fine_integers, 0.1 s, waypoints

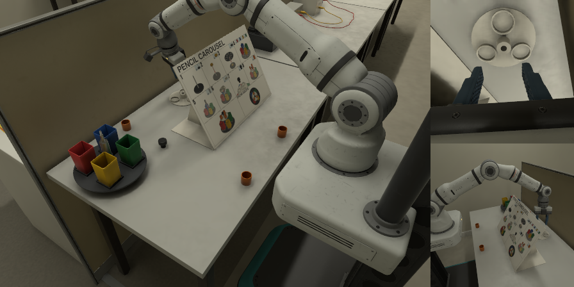R 734 -128 97, -9 -23 -97, 94 -33 -1, 52. Base. Camera -9 670 703, 44 -61 -66, -81 -58 -1
73375,-12844,9728,24406,17289,-3122,5203,0,0,0

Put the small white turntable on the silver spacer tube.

73574,-13248,9714,24255,17352,-3093,5203,-35,0,1
